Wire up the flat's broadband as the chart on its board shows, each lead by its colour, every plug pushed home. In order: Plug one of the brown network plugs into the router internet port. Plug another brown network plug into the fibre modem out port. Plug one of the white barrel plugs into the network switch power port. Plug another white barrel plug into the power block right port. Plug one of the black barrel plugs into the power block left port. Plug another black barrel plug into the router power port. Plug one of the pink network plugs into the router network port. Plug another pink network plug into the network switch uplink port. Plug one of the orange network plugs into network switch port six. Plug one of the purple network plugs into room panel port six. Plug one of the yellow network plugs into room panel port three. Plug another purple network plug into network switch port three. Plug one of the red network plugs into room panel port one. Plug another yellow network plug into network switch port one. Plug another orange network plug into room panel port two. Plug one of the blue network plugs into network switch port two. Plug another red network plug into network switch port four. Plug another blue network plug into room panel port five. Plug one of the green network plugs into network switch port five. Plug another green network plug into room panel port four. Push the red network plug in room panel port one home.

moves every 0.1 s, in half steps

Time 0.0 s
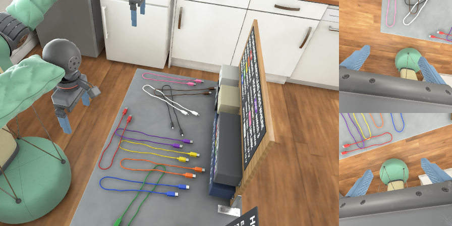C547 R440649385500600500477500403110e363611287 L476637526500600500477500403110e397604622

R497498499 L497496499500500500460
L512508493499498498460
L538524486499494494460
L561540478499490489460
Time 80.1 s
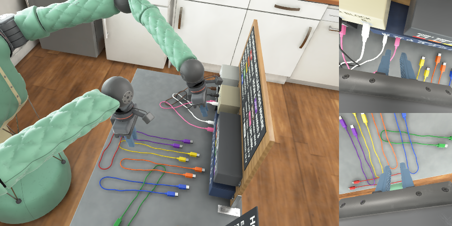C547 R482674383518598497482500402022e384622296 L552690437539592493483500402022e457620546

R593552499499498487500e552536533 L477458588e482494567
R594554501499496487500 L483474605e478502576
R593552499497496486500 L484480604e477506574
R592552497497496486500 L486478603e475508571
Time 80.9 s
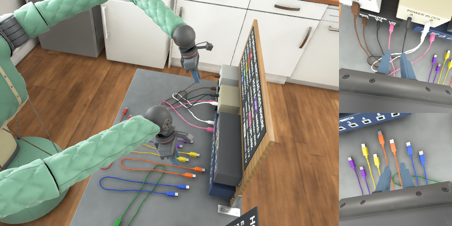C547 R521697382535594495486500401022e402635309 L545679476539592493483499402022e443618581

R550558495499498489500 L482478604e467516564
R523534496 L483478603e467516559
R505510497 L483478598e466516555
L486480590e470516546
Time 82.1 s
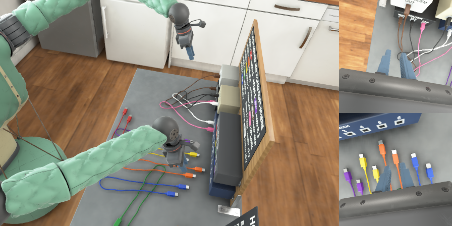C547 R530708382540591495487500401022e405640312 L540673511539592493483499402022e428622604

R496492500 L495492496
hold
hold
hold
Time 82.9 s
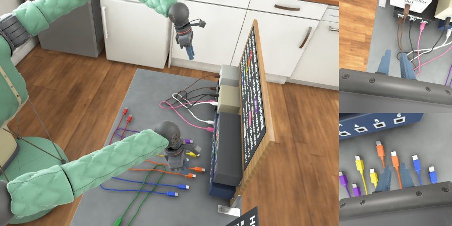C547 R532712381540592495487500401022e406643313 L540672511539592493483500402022e428622604

R518540495
R514532497
R508522498
R506512499
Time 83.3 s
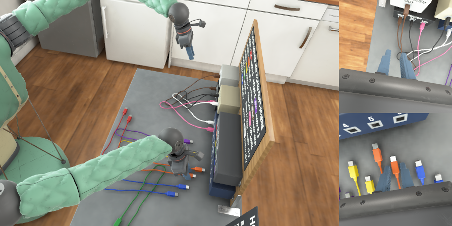C547 R535721381540591495487500401022e408647315 L540672511539592493483499402022e428622604

R502506499
hold
hold
R497496499500500500478
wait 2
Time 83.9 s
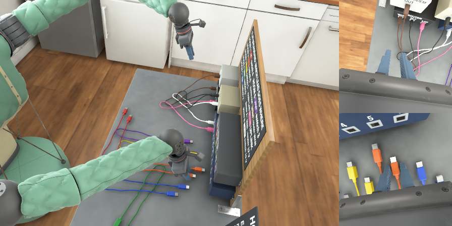C547 R536721381540591495487500401022e409648315 L540672511539592493483499402022e428622604

hold
hold
hold
R499492498
R500472496
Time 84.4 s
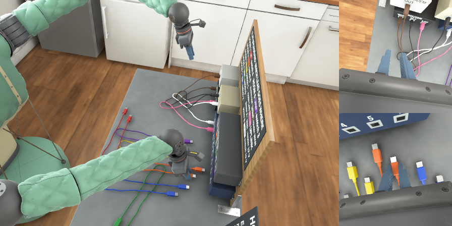C547 R536721381540591495487500401014e409648315 L540672511539592493483499402022e428622604

R506448490501502497500
R526438472501506497500
R544448455500506500500
R546476459500504500500
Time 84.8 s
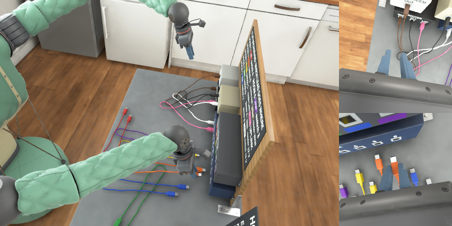C547 R541711376540591494484500401014e409644316 L540672511539592493483500402022e428622604

R534506475500502500500 L499498498
R518514488
hold
hold
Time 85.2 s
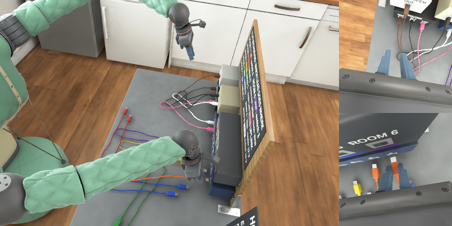C547 R546713372540591493483500401014e411646319 L540672511538592493483500402022e428622604

hold
hold
hold
R502498499
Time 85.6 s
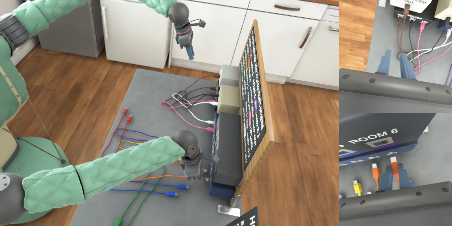C547 R546712373540591493483500401014e411646319 L540672511539592493483499402022e428622604

R504496498502502499500
R506496499
R507496496
R508496498
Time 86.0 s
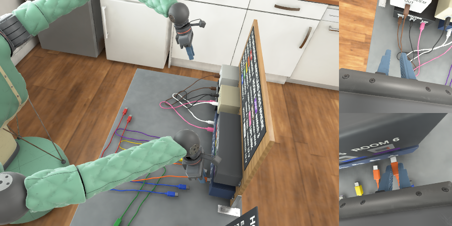C547 R547712372540591494483501402014e412646320 L540672511539592493483500402022e428622604

R509496495
R510496497
R511496496
R513496495
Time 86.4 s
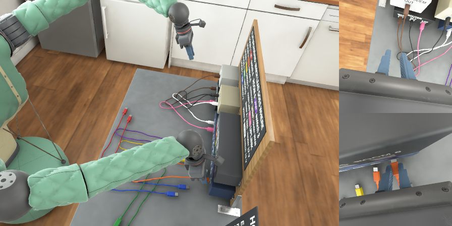C547 R549712372539592494482501402014e413647321 L540672511539592493483500402022e428622604

R515496494
R518496495
R518496495
hold
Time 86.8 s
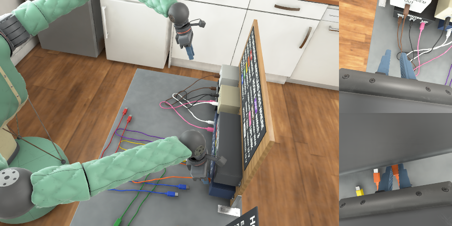C547 R551712372538592494483501402014e414647323 L540672511539592493483499402022e428622604

R513496495
hold
hold
R507496496
R501496497499500494510
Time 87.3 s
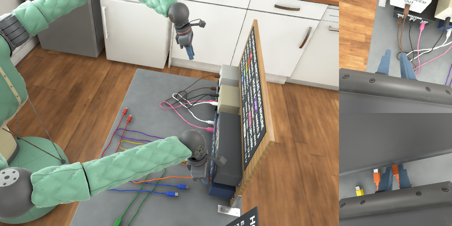C547 R551712372539592494483501402014e414647323 L540672511538592493483499402022e428622604

R499496498499500494508
R499496498
R497496499501500497500
R493490499
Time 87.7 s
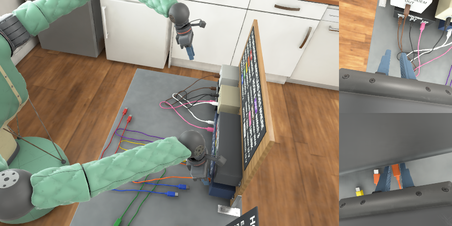C547 R551712372540591494483501402022e414647322 L540672511538592493483499401022e428622604

R481468506
R466448517501500502500
R452456542e502478504
R443478570500500504500e507482512
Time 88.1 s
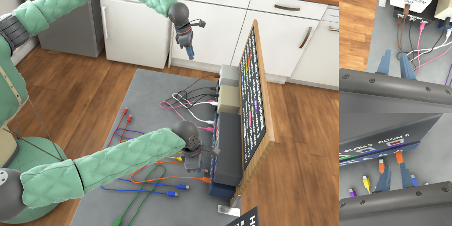C547 R545705376540591494482501402022e411642319 L540672511539592493483500402022e428622604

R443502586499500507500
R443508591501500506500
R443512588501500506500
R443512588501498506500
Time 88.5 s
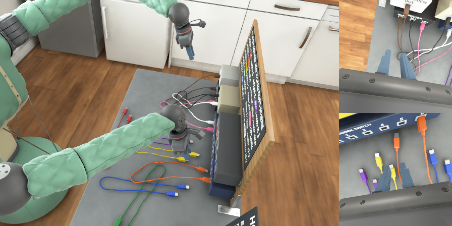C547 R533707396536593494483500402022e412640322 L540672511538592493483499402022e428622604

R443512588502498508500
R443512591502500508500
R449510578501500506500
R460508563
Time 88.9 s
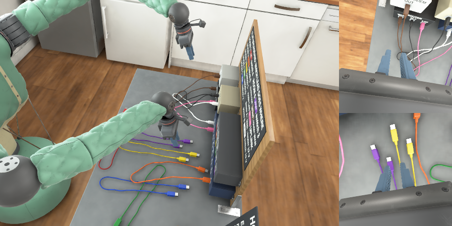C547 R522710414532595495483500401022e416639327 L540672511538592493483499402022e428621604

R476504536
R490498510501500502500
hold
hold
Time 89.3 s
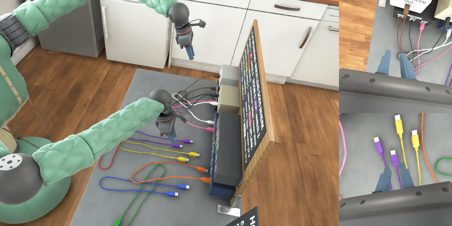C547 R520711416531595495483500401022e416639328 L540672511538592493483500402022e428621604

hold
R498498501
hold
R500500500
hold
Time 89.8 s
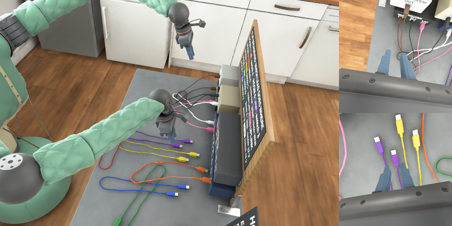C547 R520711417531595495483500401022e417640328 L540672511539592493483499402022e428621604

hold
hold
R504514498
R512530498
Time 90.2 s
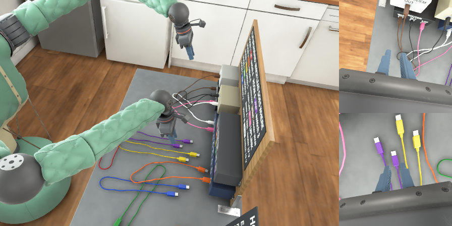C547 R521713417531595495483500401022e417640329 L540672511539592493483499402022e428621604

R514542497
R514538497
R507530496
R505518497
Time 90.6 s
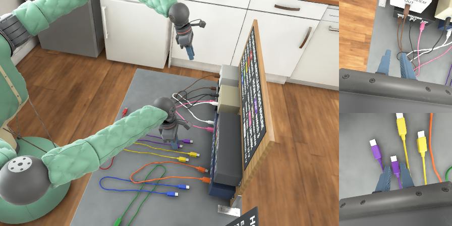C547 R524720416530595495483500401022e419645330 L540672511538592493483500402022e428621604

R501506497
hold
hold
R497496499500502500478
hold
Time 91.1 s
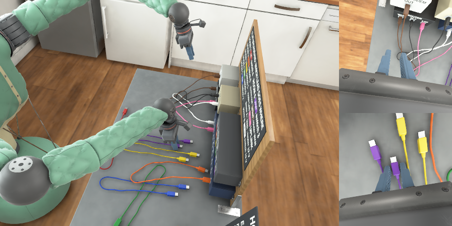C547 R524722416531595495483500401022e419646331 L540672511539592493483499402022e428621604

R499496498500500500500
hold
R497494499
R498474496e507492512
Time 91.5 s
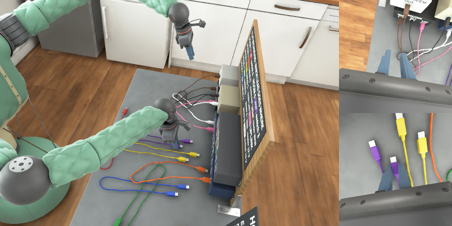C547 R524722416530595495483500401014e419646331 L540672511539592493483499402022e428621604

R500452488
R510434465
R516434438
R525438420
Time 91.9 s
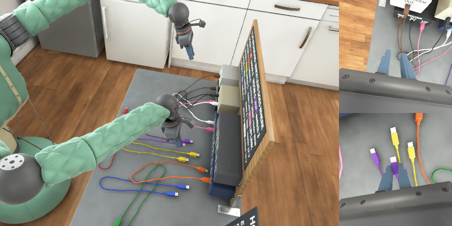C547 R526711410530595495483500402014e416640328 L540672511539592493483499402022e428621604

R526442415
R529446411
R527448412
R526446410
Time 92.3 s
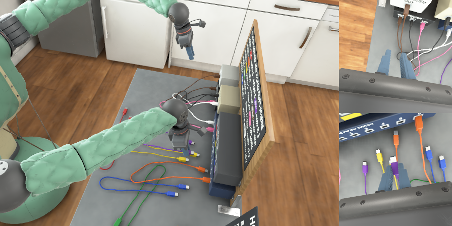C547 R533700392530595495483500401014e412637322 L540672511539592493483500402022e428621604

R527444412
R534450417
R543464429
R545484453
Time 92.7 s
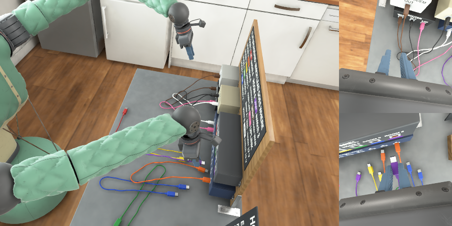C547 R540691375530595495483500401014e410635320 L540672511539592493483500402022e428622604

R539498476
R523502492
hold
hold
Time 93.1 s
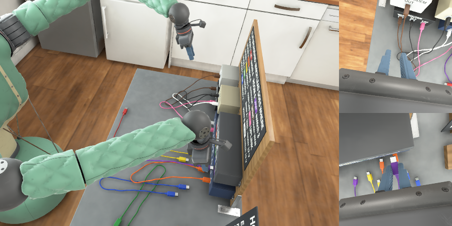C547 R546691372530595495483500401014e412636323 L540672511538592493483499402022e428622604

hold
hold
hold
hold
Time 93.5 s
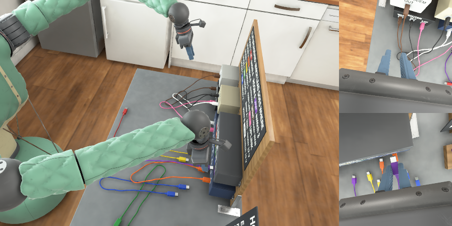C547 R546691372530595495483500401014e412636323 L540672511539592493483499402022e428622604

hold
hold
hold
R499496498
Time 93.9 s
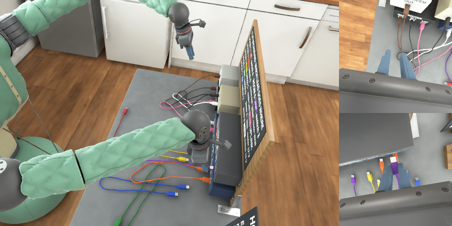C547 R546691372530595495483500401014e412636323 L540672511539592493483500402022e428622604

R502496499501496497500
R505496497
R507496496501498497500
R508496498
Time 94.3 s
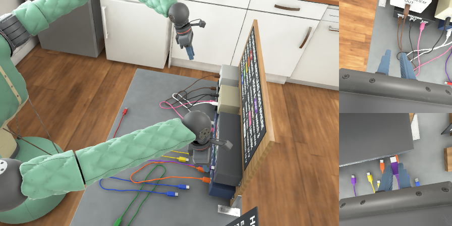C547 R547691372532595496484501401014e413637323 L540672511539592493483500402022e428622604

R508496498
R508496498
R510496497
R511496496
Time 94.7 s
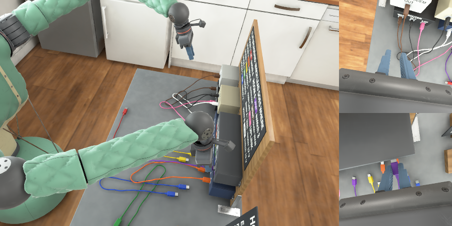C547 R549691372531595496484501401014e414637325 L540672511539592493483500402022e428622604

R511496496
R513496495
R516496496
R515496494
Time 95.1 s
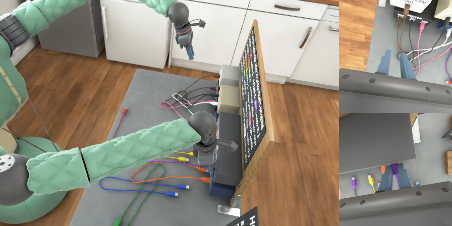C547 R550691371530595496484501401014e415638327 L540672511539592493483500402022e428622604

R511496496
hold
hold
R505496497
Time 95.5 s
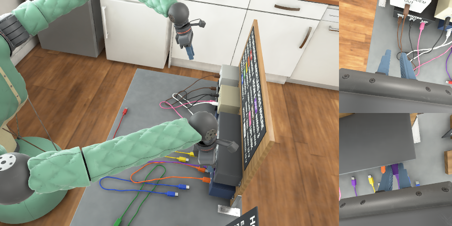C547 R550691371530595496484501401014e416638327 L540672511539592493483500402022e428622604

R501496497499498494510
R499496498499498494508
R499498498500500496500
R495496498
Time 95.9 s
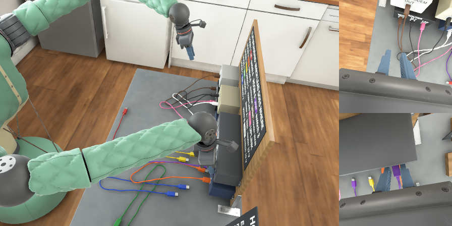C547 R551691371532595495484500401022e415637326 L541673511538592493483499401022e428622604

R493488499
R484462500e506486511
R474438507
R465442531500500500500
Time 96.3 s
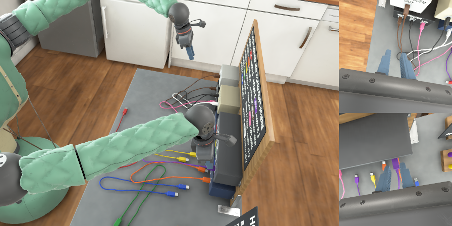C547 R548683373533594495484501401022e413633324 L540672511539592493483500402022e428621604

R460476556
R465520574
R471550580501502502500
R472568586
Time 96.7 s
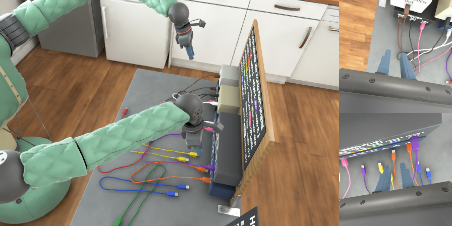C547 R541689388532595495483501401022e413632325 L540672511538592493483499402022e428621604

R475566582
R475566582
R477570579501500502500
R492568552
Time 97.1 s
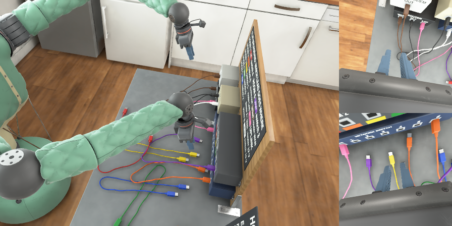C547 R537701403531595495483500401022e418637330 L540672511539592493483499402022e428621604

R503566526
R506542506500502500500
hold
R497496499
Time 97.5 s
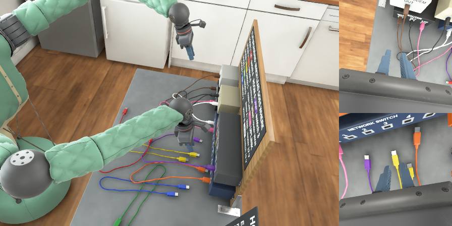C547 R538711407531595495482500402022e420642333 L540672511538592493483500402022e428621604

hold
hold
hold
R498498496
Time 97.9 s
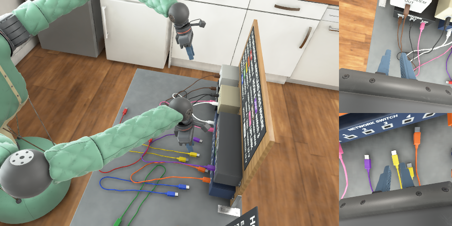C547 R538711407531595495483500402022e420642333 L540672511539592493483499402022e428621604

hold
hold
hold
R504514498
R510532497
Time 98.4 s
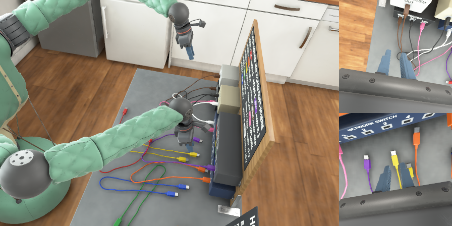C547 R538712406531595495483500402022e420643333 L540672511539592493483499402022e428621604

R514542497
R514538497
R508528498
R504518498
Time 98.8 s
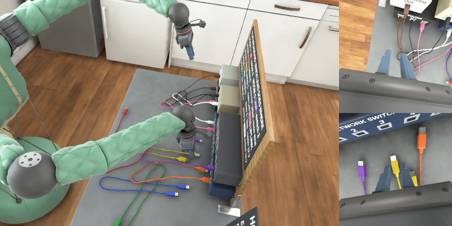C547 R541720406530595495482500402022e422648336 L540672511538592493483499402022e428621604

hold
R499500498
hold
R497496499500500500478
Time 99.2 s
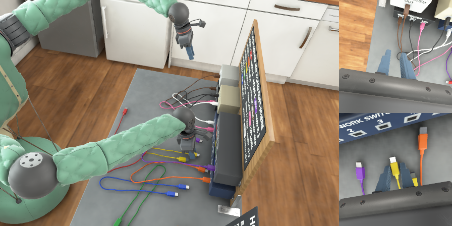C547 R542722406531595495482500402022e422649336 L540672511539592493483499402022e428621604

R497496499
hold
hold
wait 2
R497486499
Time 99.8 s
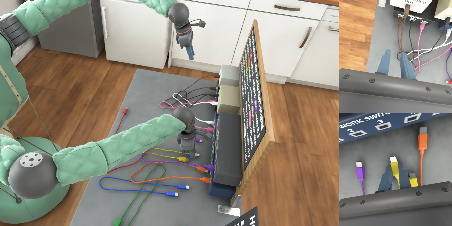C547 R542722406531595495482500402014e422648336 L540672511539592493483499402022e428621604

R497466499
R499440498
R503420496e504470516
R504410495
